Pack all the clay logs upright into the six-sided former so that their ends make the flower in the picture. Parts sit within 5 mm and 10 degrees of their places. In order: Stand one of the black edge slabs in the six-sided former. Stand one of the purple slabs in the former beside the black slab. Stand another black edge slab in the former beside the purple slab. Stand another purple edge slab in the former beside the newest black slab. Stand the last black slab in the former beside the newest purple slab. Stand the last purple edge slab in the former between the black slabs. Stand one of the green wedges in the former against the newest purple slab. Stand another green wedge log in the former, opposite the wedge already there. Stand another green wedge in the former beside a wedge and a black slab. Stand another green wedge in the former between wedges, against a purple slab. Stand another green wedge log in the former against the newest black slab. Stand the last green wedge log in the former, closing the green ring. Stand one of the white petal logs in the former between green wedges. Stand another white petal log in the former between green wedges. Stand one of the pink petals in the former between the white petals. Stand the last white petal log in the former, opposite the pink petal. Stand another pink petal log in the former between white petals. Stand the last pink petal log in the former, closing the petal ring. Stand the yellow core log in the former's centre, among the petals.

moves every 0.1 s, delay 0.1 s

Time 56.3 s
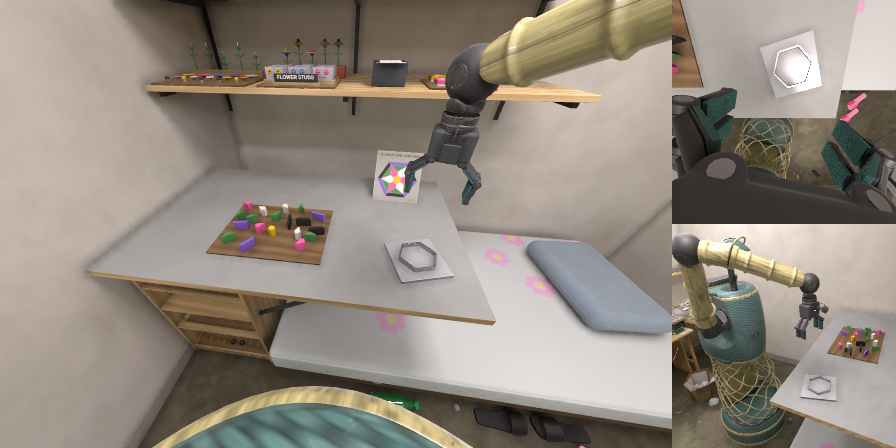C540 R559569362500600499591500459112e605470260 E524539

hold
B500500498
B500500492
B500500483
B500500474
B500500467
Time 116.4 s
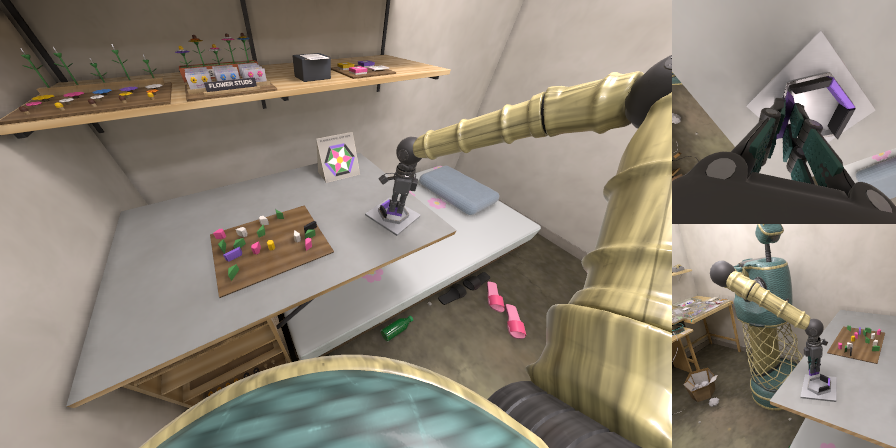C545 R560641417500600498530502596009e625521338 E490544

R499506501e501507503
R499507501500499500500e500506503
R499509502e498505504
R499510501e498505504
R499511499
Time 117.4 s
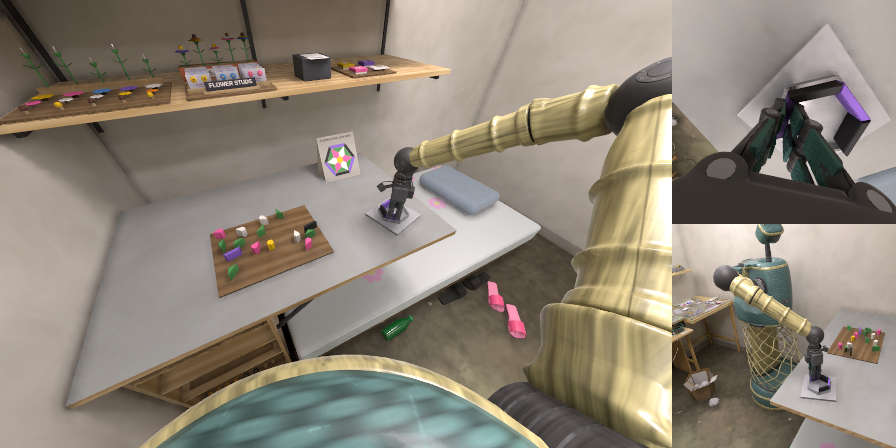C545 R559649418500600498530502595009e623525342 E490544

hold
R500500499499500500504
hold
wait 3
R498499500
hold
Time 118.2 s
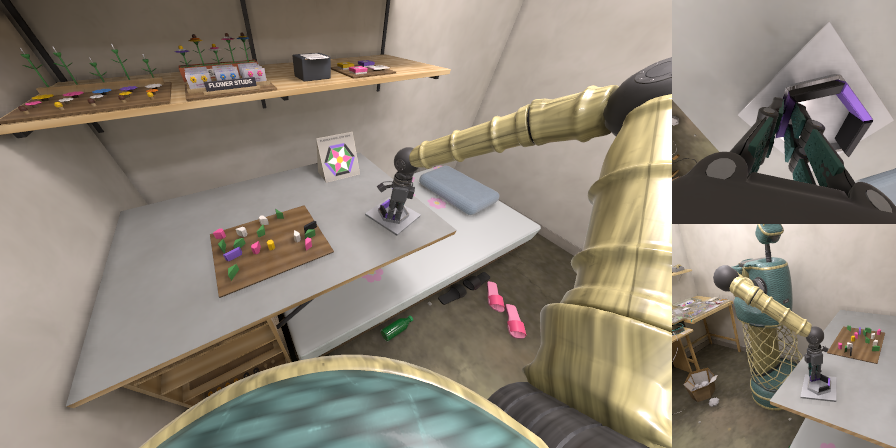C545 R560649418499600497530503595013e623526342 E490544

hold
hold
R496487500502499500500
R490476499503496499506
R472479496502491499500e490490502
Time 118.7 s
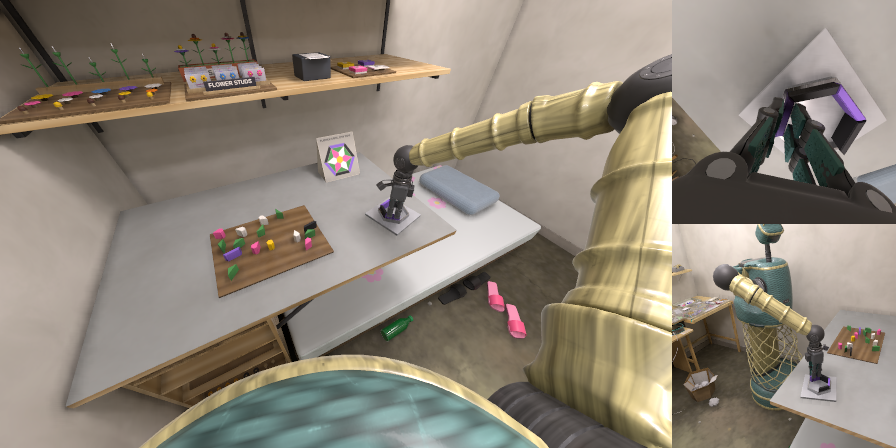C545 R557644417500600500527500596016e622522340 E490544

R455490494500485500500
R448499494499482500500
R448500494500482500500e471499517
R447499492500482500500e471501516
R447498492500482500500e470501516
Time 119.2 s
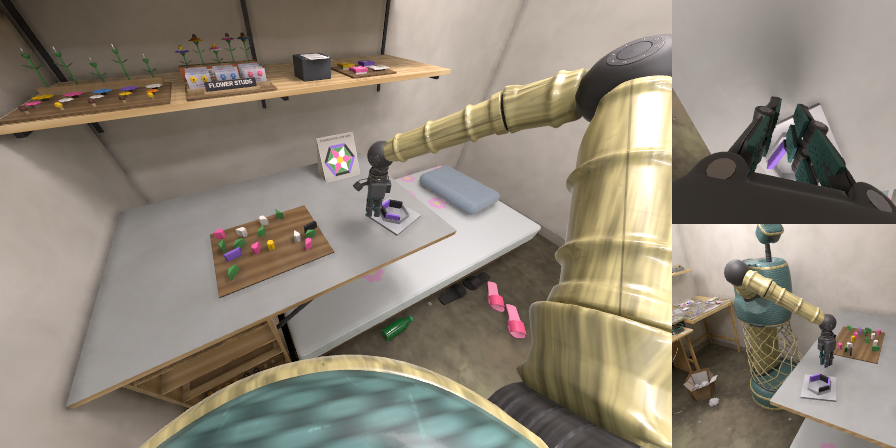C545 R534642414501600500499500600019e612521347 E490544

R447499493500482501500e468501516
R447499494500483501500e468502515
R446499493500482501500e466504515
R447500493500482500500e466505514
R447499493500482500500e465505513
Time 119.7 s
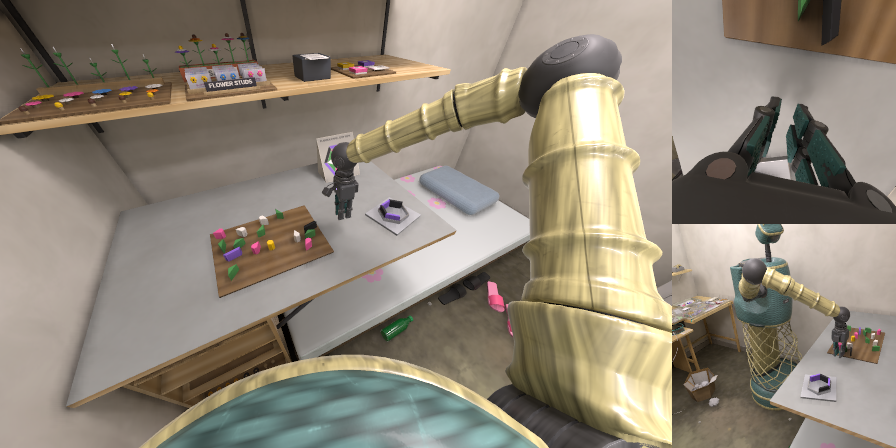C545 R505642411500600500466501594019e593522356 E490544

R448499493500482501500e465506512
R453500494500484501500e468506510
R460502495501487501500e472507509
R471505496501490500500e480507507
R483507497500494500500e487507505
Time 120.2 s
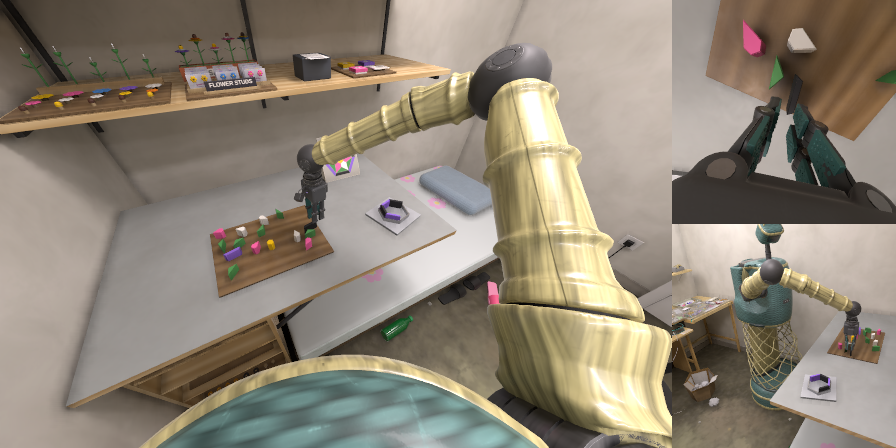C545 R479642408501600500439500579019e573526363 E490544

R492506498500497501500
R498503500
hold
hold
hold
R499505500
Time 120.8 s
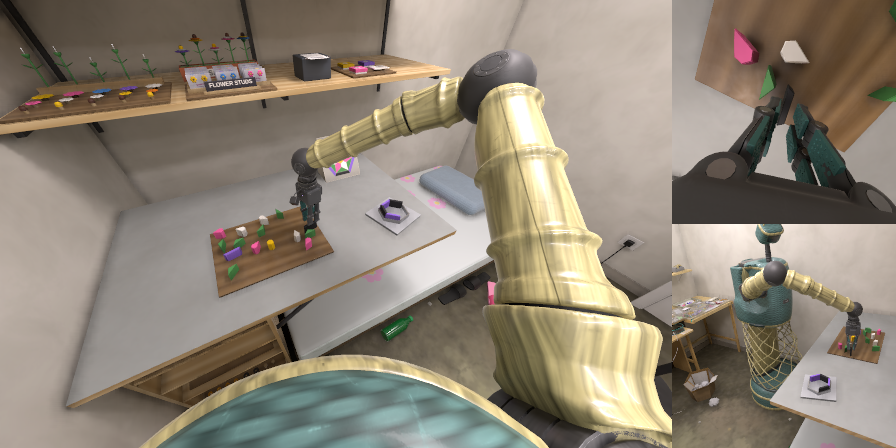C545 R477644407500600500437500577019e571527363 E490544

R499510499
R499513499
R500512500
R500508500
R500505500
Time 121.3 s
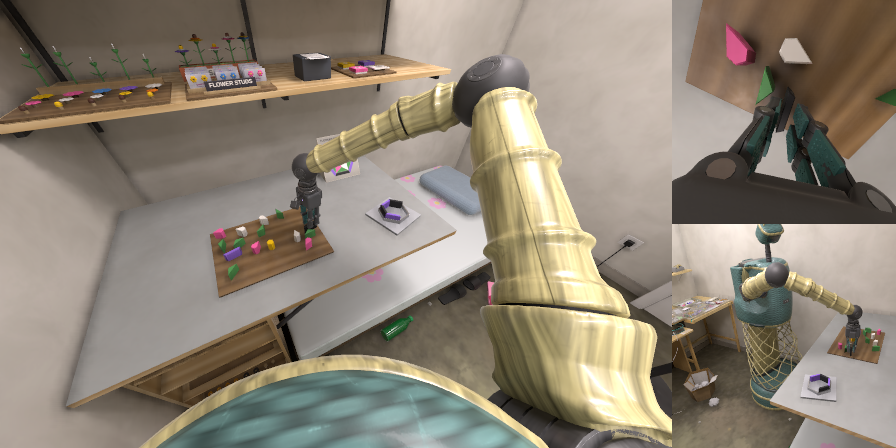C545 R477650407500600500437500577019e570529364 E490544

R500503500
hold
hold
R500500499500500500488
hold
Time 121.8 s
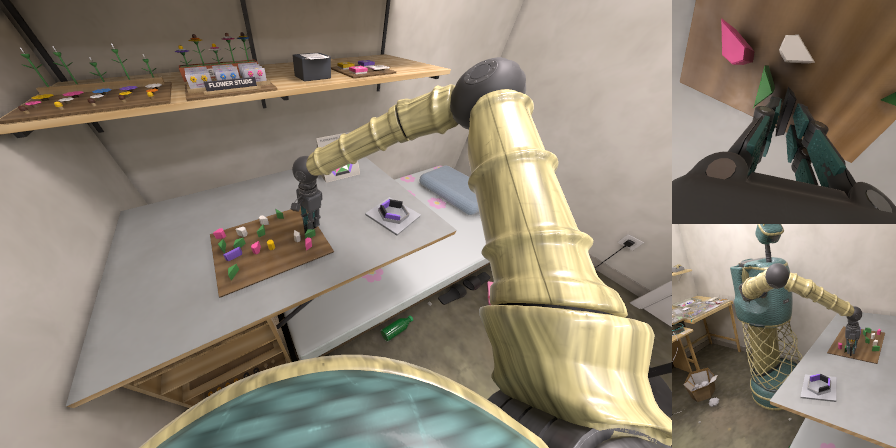C545 R477651407500600500437500577019e569530365 E490544

R499500500
hold
hold
R500499500500500500497
hold
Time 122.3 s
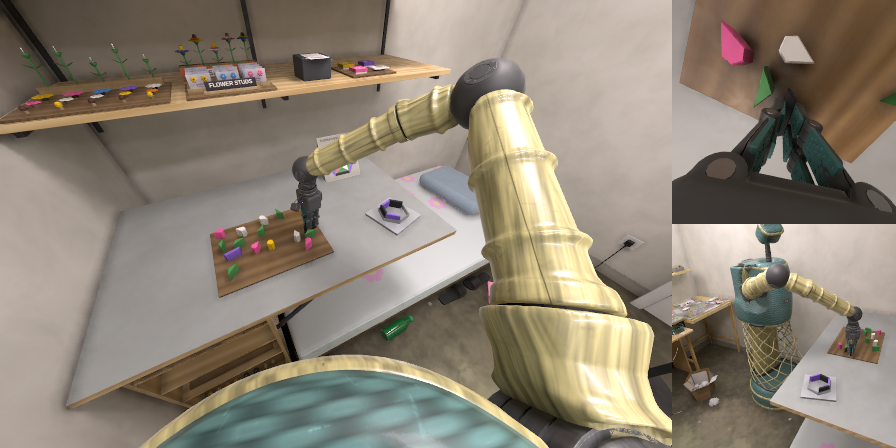C545 R477651407500600500437500577009e569530365 E490544

hold
R499500499
R499498499
R501490500
R501480500e506492496
R500473500e507489495
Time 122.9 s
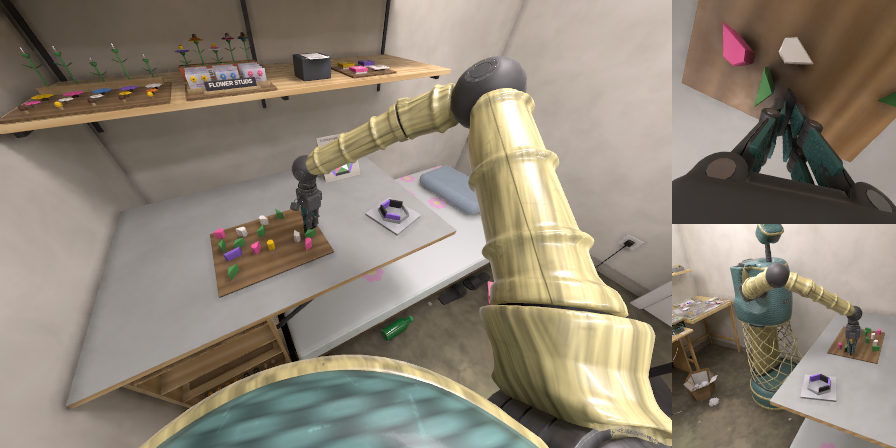C545 R477649407500600500437500577009e570529364 E490544

R499473499e505488495
R499482500
hold
hold
hold
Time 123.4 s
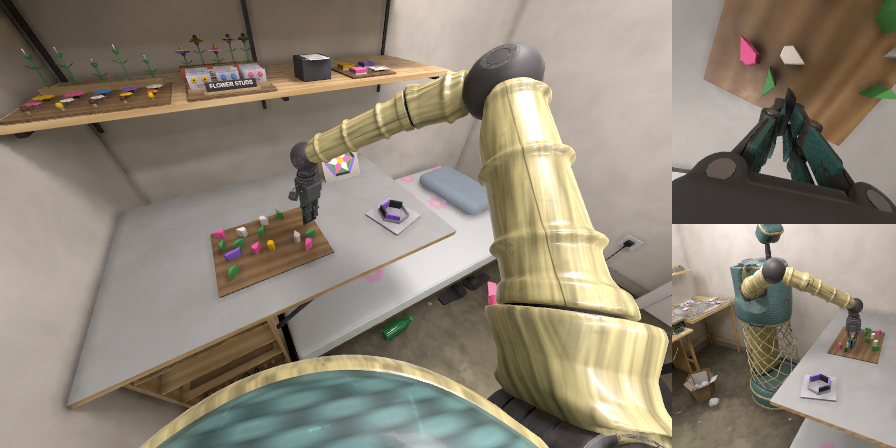C545 R477639407500600500437500577009e572525362 E490544

R514499502
R530498504500499500500
R542498506500499500500e534500493
R547498507e539502491
R549498507500499500500e540501489
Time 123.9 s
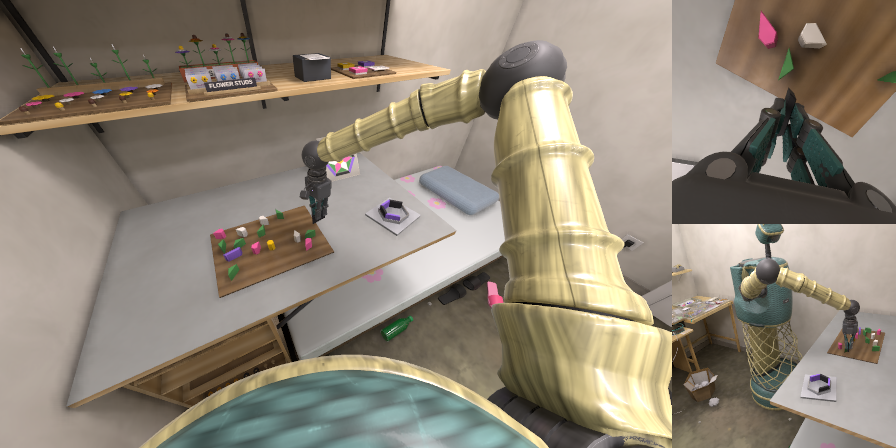C545 R488639409500600500436500577009e581524360 E490544

R550498508500499499500e539501488
R551498508500499499500e538502487
R552498508e539503485
R551497508e538504484
R550498507500499499500e536505484
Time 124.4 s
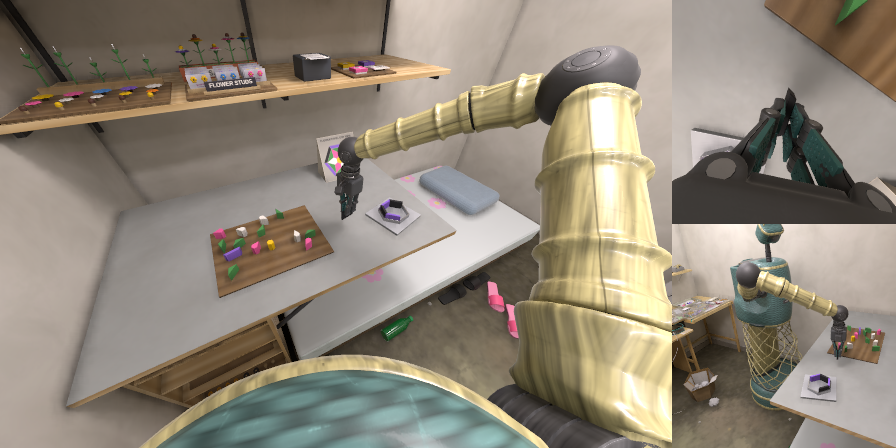C545 R516638413500600500435500576009e604525353 E490544

R550498507
R550498507500499500500
R550497508500499500500e533507482
R550498508e531509483
R551498508500499499500e529507482
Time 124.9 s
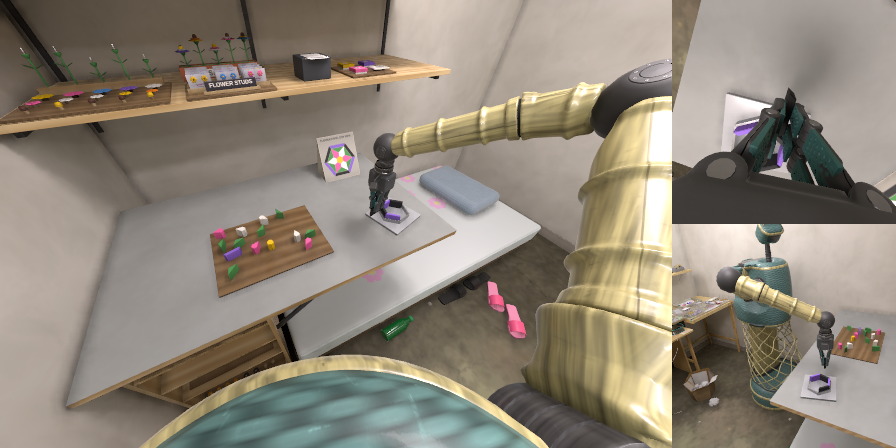C545 R546637418499600500433499575009e626529341 E490544

R550498507e527507482
R545499506e524509484
R538502505500499499500e518508488
R524506504e510507494
R512509502
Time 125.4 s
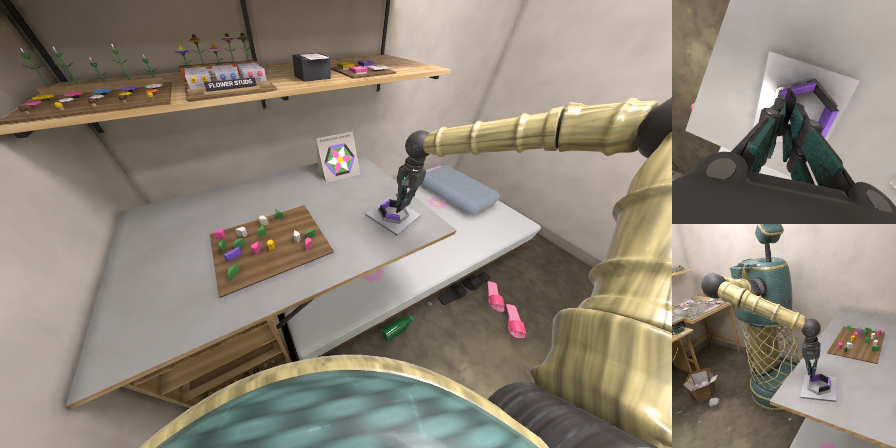C545 R570637421500600500432500573009e638534334 E490544

R504507501
R501503500
hold
hold
hold
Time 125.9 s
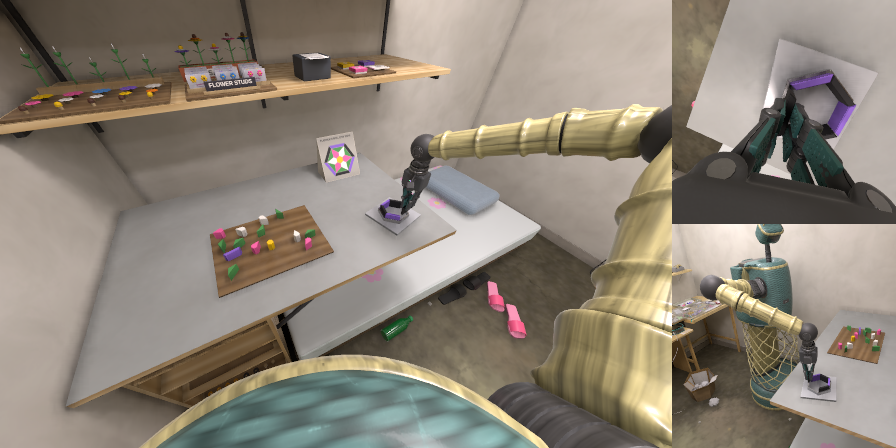C545 R572640422500600500432500573009e638534334 E490544

R498500500
hold
R498501500
R499503500
R499506499
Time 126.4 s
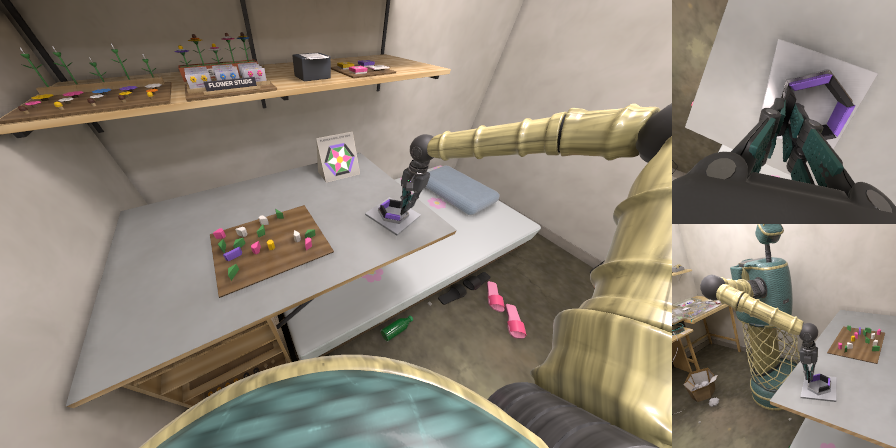C545 R572641422500600500432500573009e638534334 E490544

R499507499
R498507500
R498507501500499500500
R498509501
R500510500
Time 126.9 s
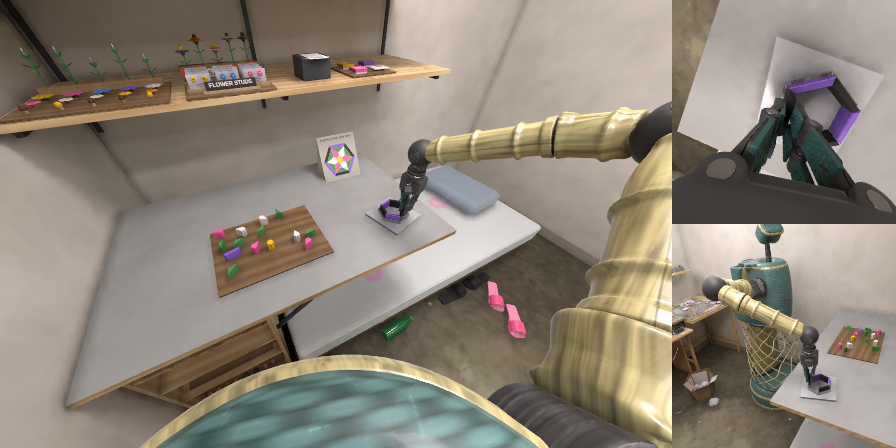C545 R571645422500600500431500573009e637535336 E490544

R501510498
R501510498500501500500
R499507499
R500504499
R500501499
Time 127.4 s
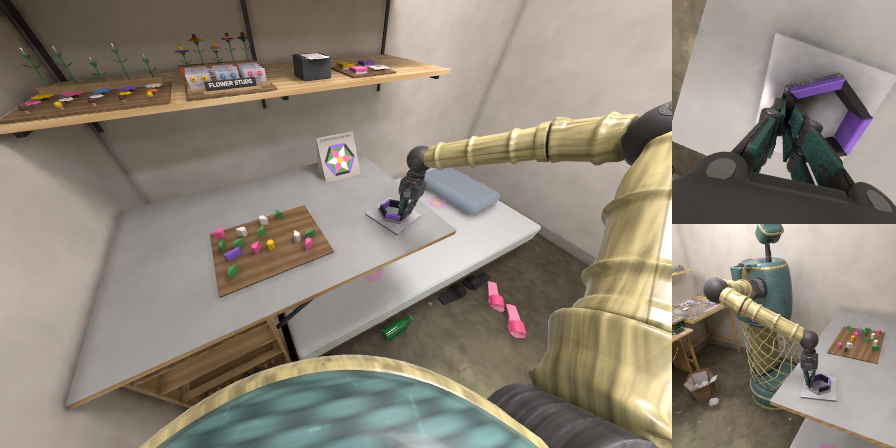C545 R571650422500600500432500573009e636537337 E490544

hold
hold
R500500499500500500504
hold
hold
hold
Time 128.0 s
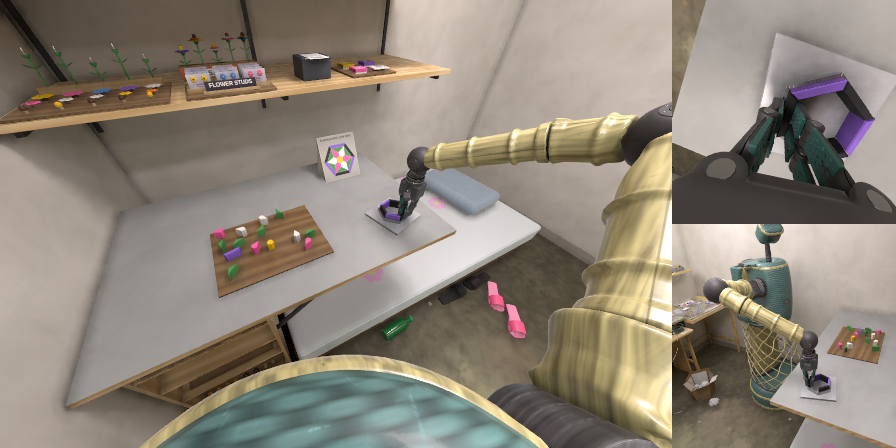C545 R571650422500600500432500573013e636537337 E490544

R498499500
hold
hold
R500499500
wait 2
R496486499e502496497
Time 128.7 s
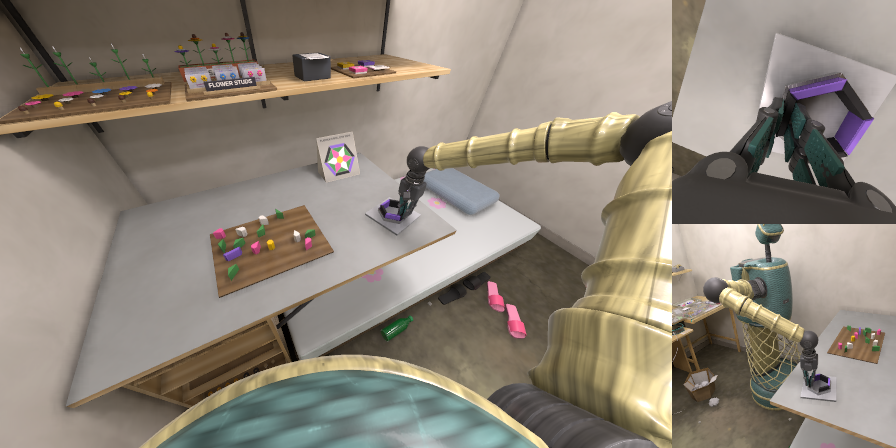C545 R571650422500600500432500573013e636537337 E490544

R489474497e501491496
R472478491e492488502
R457491485499501500503e482489510
R448498484e475489515
R447499484e473489516
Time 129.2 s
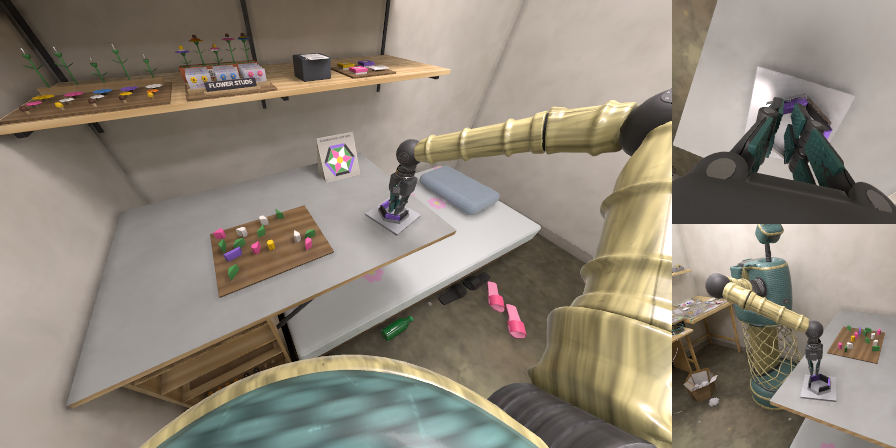C545 R555642416500600500433500574016e630532340 E490544

R447499483500501500500e471490517
R448499484e471491516
R447500484e469492516
R447500484e467492516
R447499483500501501500e465492516
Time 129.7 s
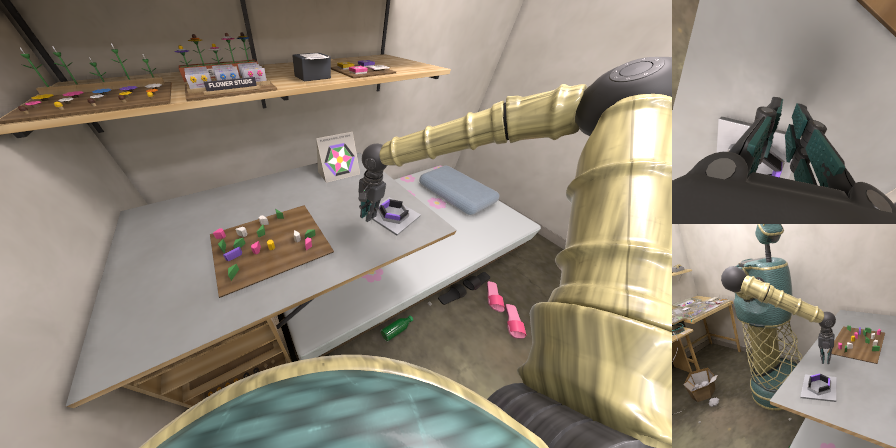C545 R526642408501600500433501575016e612526349 E490544

R447499483e465493515
R448499484e463494514
R448500484e461495513
R448499484e460495512
R448499483500501501500e460496511
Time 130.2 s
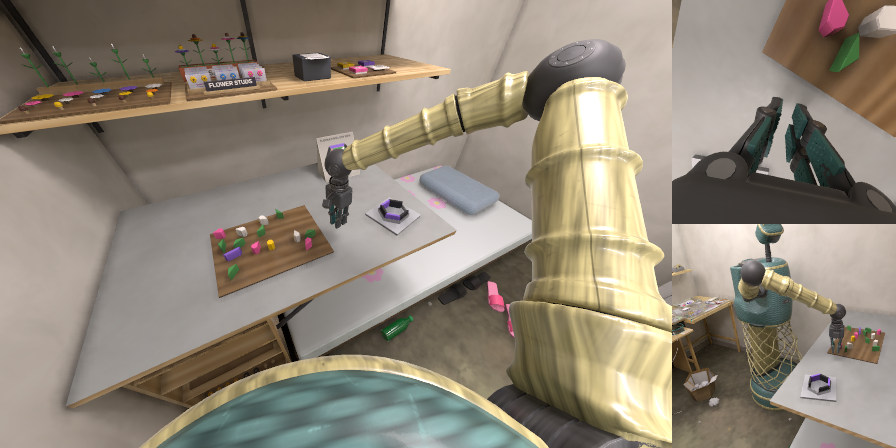C545 R498642399501600500434500575016e591522357 E490544

R448499483e458498511
R449499484e458498509
R448499484e456499508
R447500483500501500500e456500507
R448500483e456501505
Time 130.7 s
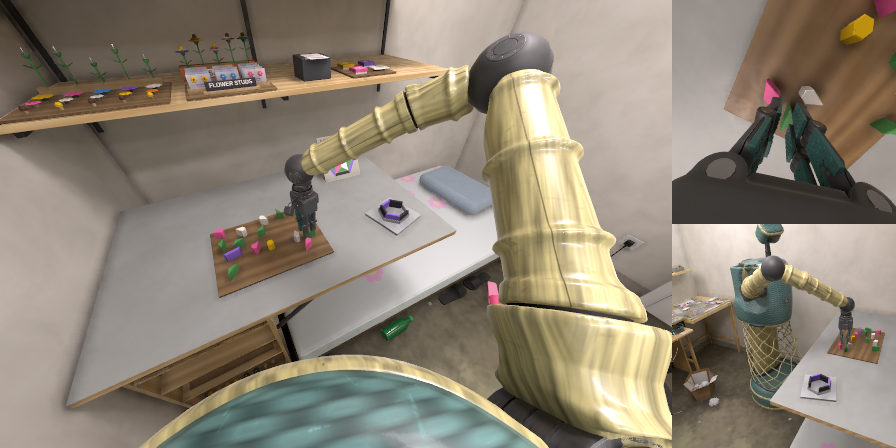C545 R472642391501600500435500576016e572521361 E490544

R449499484500501501500e457501503
R450499484e457502502
R448499484e455503501
R447500483e455505500
R448500483e455506498
